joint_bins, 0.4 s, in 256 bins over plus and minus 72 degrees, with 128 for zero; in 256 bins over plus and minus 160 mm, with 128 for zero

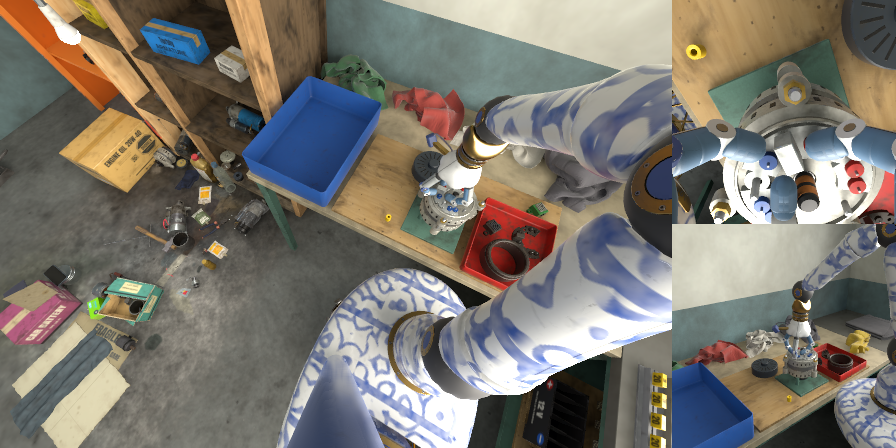R joints -4 11 13 123 -2 43 70, 417 107 145, 5 4 -100, 61 -79 0, 29, tips 0 -22 133, 21 12 133, -19 11 133. Torso joints 510. Base. Camera -8 179 711, 35 19 -92, 48 -88 0

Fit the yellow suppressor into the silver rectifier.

117 126 131 131 127 129 155 43 128 128 128 127 127 128 129 127 128 128 128 128 128
